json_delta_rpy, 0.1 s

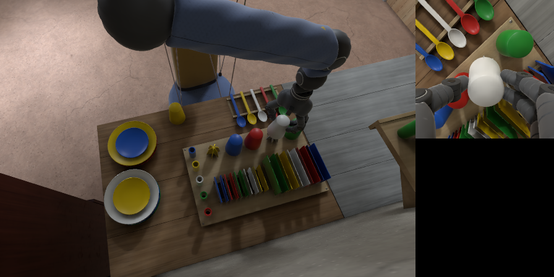R 699 87 159, 0 0 -100, 77 64 0, 47, tips 0 -35 176, 15 33 177, -15 36 178. Base. Camera 983 -315 927, -37 14 -92, 33 94 1

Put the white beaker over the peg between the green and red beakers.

{"arm": {"position": {"x": 0.0, "y": 0.2, "z": -17.0}, "grip": 0.21}}
